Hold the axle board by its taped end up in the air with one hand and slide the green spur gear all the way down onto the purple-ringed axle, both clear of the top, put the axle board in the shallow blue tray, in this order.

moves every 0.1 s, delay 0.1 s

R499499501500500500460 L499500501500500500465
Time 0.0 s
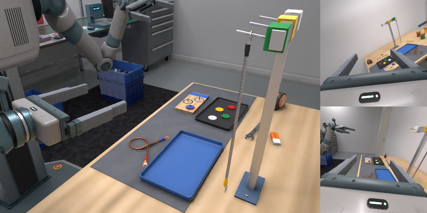C529 R472565379565507575575502434128e361607355 L508541528565507424426528439128e426612583

R504501504499501501460 L501502499502501501500
R511502510499502502460 L504506496504503501500
R522505519497503504460 L509512492508505503500
R534508529496505506465 L515519486512508504500
R545510536494507508500 L520524482516511506500
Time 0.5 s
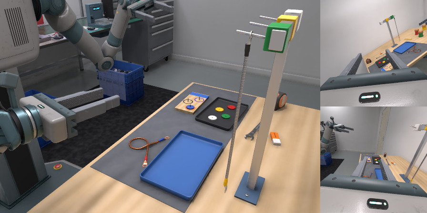C529 R477567383567511573574503432042e365607356 L511544526561513422423530444093e428609586

R553512542493509509500e538494516 L524527479519513506500
R557512543493510509500e543492519 L526529477520514507500
R559512545493511510500e547491523 L526529476521515507500
R559512545493511510500e549489524 L526529476521515507500
R559512546493511510500e551487527 L525529476520516507500
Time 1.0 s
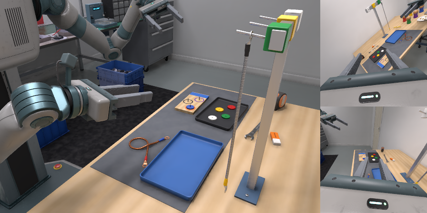C529 R498572398573525564565506424042e380604362 L520555517544538419412534468093e441594594

R559511545492511510500e552484530 L525528477520517507500
R559511545492511509500 L525528478519517507500
R559511545492511509500 L525528479519517507500e549451493
R558512545493512509500 L525528480518517507500e551458482
R558512545493512509500 L525528480518518507500e553466469
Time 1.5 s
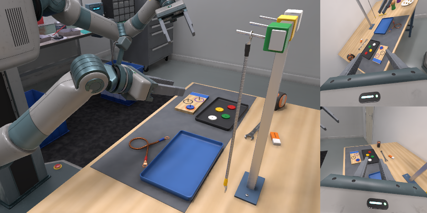C529 R521577415576540551553506416042e400597374 L530566507521561424405530498093e458575595

R558513545493512509500 L524527480517518508500e554473458
R558513545493512509500 L524527480517519508500
R557514545493512509500 L523528479516519508500
R556515545493512509500e547453542 L522528479516520508500e548474445
R555516545492512509500e547441535 L521529480515520508500e545468446
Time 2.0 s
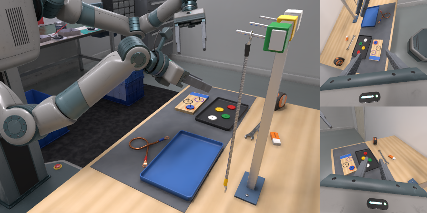C529 R544582432577553536540505408042e418586391 L540578500495577437405517528093e477566578

R553517542493511508500e545432531 L519529482515519508500e541464448
R549518538493511507500e542428535 L517528485514518508500e537466447
R541516530495509505500e534435536 L514526488511515506500e530471453
R532513521e525448534 L512523489507510504500e522478463
R520508512e516464525 L509517493504506501500e514485476
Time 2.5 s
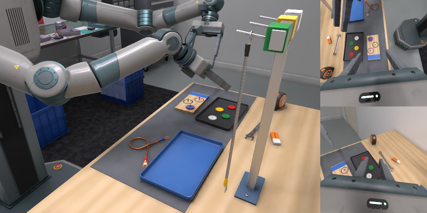C529 R563589447575563522528500404042e433562403 L547589493474585454414501550093e489554560

L505509495502502500500
hold
R500499500500500500500
hold
L498499500
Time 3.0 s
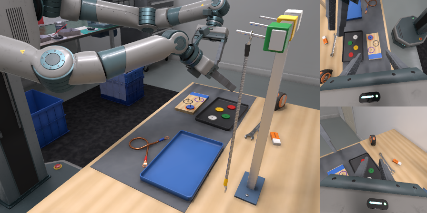C529 R566590448575563521527500404042e435557406 L548591492473585456415500552093e491552558

hold
hold
R497501499e501501504 L498501500e502502494
R497507499e501508504 L498508500e502509493
R497517499e501516504 L498517500e502517493
R498527500e501523505 L498527499e502524494
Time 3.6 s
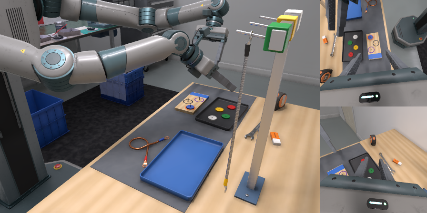C529 R566592448575563521527500404042e435559406 L548593492473585456415500552093e490554558

R498530500e501526505 L499530499e502527494
R498529500e501526504 L499529500e502527494
R498526500e501525504 L499527500e502527494
R497525500e501525504 L498525500e502527494
R498524500e501524504 L498525499e502526494
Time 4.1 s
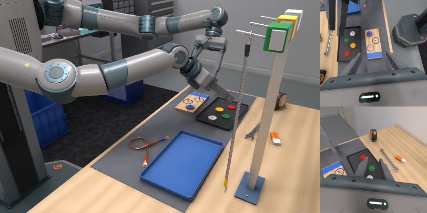C529 R566603448575563521527500404042e435570406 L548604492473585456415500552093e490565558

R498523500e502524504 L498523499e503525494
R498517500e502520503 L498518499e503522494
hold
hold
L498499500
